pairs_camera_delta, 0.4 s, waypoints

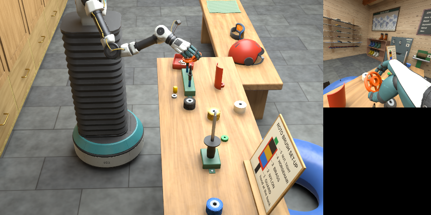R 181 -279 2046, 65 61 44, 41 20 -89, 58, tips 15 10 125, 23 84 126, 6 82 125, -10 41 59, -22 41 54. Base. Camera 2152, 0 -80 -61

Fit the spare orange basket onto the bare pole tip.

position x=-17 y=-4 z=+20 rotation rx=-1.2 ry=-18.8 rz=+16.6 grip=-15 thumb thumb_x=+0 thumb_y=+4 thumb_z=+0 index index_x=+0 index_y=-1 index_z=+0 middle middle_x=+0 middle_y=-3 middle_z=+0 ring ring_x=+0 ring_y=+0 ring_z=+0 little little_x=+0 little_y=+0 little_z=+0 | base forward=+0 left=+0 turn_left=+0.0
